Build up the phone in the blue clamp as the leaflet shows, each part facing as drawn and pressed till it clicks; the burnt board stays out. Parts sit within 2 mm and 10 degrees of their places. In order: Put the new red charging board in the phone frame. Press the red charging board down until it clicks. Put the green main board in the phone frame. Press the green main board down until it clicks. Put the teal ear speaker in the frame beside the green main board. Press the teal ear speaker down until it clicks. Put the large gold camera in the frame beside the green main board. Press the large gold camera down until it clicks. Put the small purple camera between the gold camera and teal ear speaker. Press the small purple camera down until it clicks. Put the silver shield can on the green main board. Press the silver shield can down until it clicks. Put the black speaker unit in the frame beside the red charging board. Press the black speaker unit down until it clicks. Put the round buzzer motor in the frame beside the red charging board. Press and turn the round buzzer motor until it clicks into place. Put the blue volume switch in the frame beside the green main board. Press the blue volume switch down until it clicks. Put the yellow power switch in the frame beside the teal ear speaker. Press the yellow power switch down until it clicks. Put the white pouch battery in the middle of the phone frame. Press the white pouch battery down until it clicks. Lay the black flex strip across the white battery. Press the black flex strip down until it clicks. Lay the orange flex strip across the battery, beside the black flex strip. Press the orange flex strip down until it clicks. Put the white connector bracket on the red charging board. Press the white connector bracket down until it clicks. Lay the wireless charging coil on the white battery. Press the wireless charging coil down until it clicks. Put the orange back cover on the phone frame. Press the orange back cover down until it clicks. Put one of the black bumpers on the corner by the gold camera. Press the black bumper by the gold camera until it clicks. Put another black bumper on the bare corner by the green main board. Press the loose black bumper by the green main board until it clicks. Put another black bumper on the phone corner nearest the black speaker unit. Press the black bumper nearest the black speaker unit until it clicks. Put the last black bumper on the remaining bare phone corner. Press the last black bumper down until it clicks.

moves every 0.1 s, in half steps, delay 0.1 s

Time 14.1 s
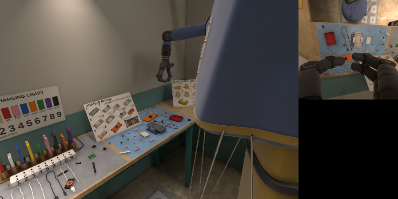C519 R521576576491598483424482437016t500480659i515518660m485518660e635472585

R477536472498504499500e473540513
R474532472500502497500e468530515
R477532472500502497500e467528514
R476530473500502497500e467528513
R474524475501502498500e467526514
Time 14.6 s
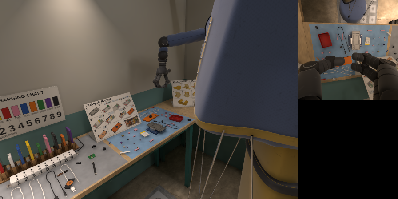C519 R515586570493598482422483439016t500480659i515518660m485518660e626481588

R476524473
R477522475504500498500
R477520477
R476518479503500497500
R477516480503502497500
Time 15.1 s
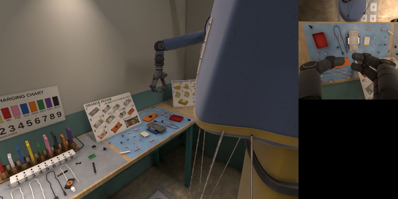C519 R508593564494599484422486440016t500480659i515518660m485518660e617485591

R477514480504500498500
R480510483504500498500
R482508484507500498500
R481508486
R482506487504500498500
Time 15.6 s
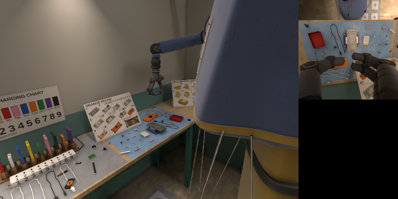C519 R503597560497599488421490439016t500480659i515518660m485518660e608489593

R484504488505500497500
R485504490507500498500
R487504491506500500500
R488502492506500500500e476486506
R490500494506500500500
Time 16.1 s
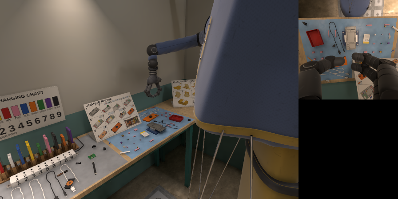C519 R498599558498600492421494439016t500480659i515518660m485518660e601491594

R488498495507500498500
R488500495
R491500495504500498500
R494498498504500498500
R495498496506500500500
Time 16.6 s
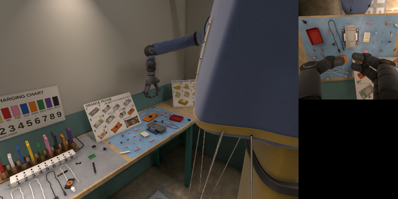C519 R496599558499600496421497439016t500480659i515518660m485518660e595490595

R495498496e486474504
R495498496503500500500
R494496498503500500500
R497496497
Re492472501
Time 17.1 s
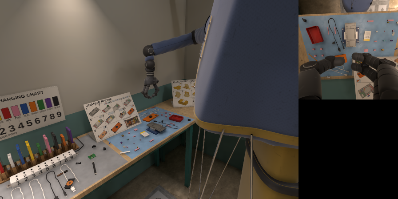C519 R494599558500600499421499439016t500480659i515518660m485518660e592487595

R501496498503500500500
hold
hold
R500504516t500495500i500506500m500506500
R500510537t500493500i500508500m500507500
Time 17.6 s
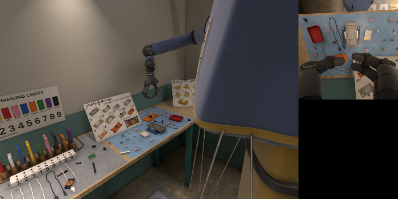C519 R494599559500600500421500439016t500480659i515518660m485518660e591487595

R501520562500500503500i500506500m500506500
R501526584
R503534606502498507500
R502536616503498508500
R504538620505498510500
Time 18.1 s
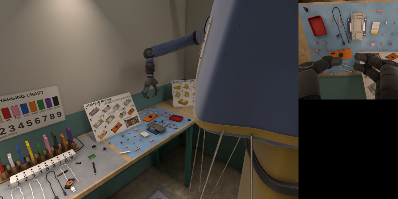C519 R494607580498600500422498438030t500473659i515525660m485525660e598488594

R502538622506498511500
R501538623506498511500
R502540625506498511500
R501540623508498512500e499502502
R502540625508498512500
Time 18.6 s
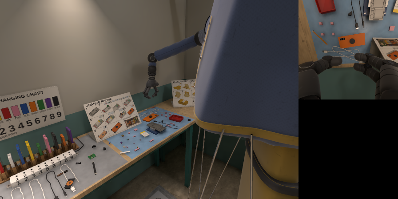C519 R493618612490599503423494436030t500473659i515525660m485525660e601490594

R501536626508498512500
R502538622506498511500
R501540623505498512500
R501546618506498511500
R502568600508500512500
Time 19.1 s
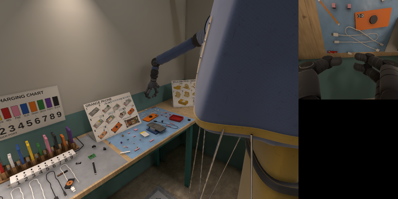C519 R493630645481598505425489435030t500473659i515525660m485525660e594493594

R500588572508500509500e439542500
R503596540506500508500e443548498
R499586513505498507500e450544496
R501566498505500504500
R500544494
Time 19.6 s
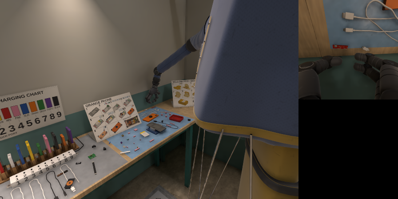C519 R493652659475596508427486434030t500473659i515525660m485525660e583503594

R500520494
hold
R500496497502500501500
hold
hold
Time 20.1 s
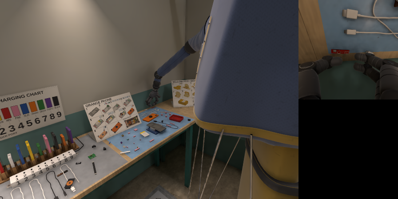C519 R493657659474596509426487434030t500473659i515525660m485525660e582504594

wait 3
R500496497
R498500499
R496504499500502500500
R496508499
R494508498500502500500
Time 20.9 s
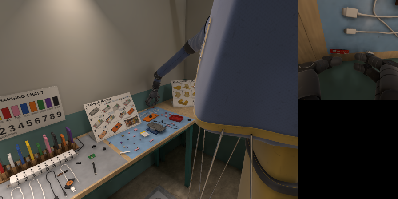C519 R492658659474596509426486434030t500473659i515525660m485525660e580505594

R496506499
R498506499502502501500
R503506500
R503506497
R501506498
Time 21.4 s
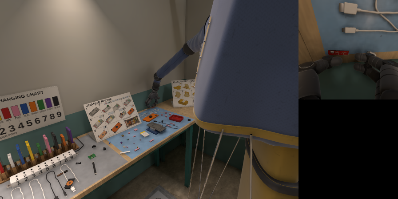C519 R491661660474596510425486435030t500473659i515525660m485525660e579507593

R500508497
hold
hold
hold
R503496497
hold
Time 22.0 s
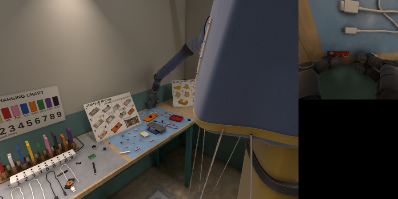C519 R491663660474596510425486435030t500473658i515525660m485525660e578508593

R503498497
R504498493
R508496488
R513496482
R517496480
R517496478
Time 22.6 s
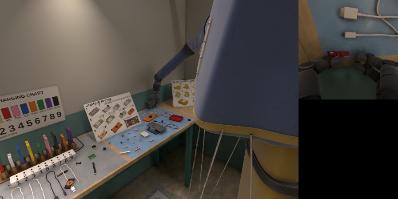C519 R493663657474596510425486435030t500473658i515525660m485525660e581507593

R516496479
R512496481
R509496487
R504492495t500500501
R500488500
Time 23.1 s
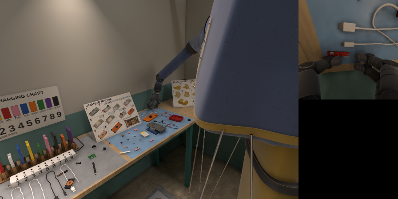C519 R496663654474596510425486435030t500473659i515525660m485525660e585506593

R499476502
R498470499
R501476498
R501488496t500500499
hold
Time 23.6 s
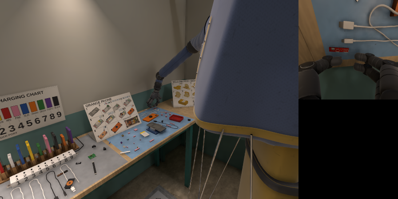C519 R496658654474596510425486435030t500473659i515525660m485525660e587504594

hold
hold
hold
R504496498
hold
hold
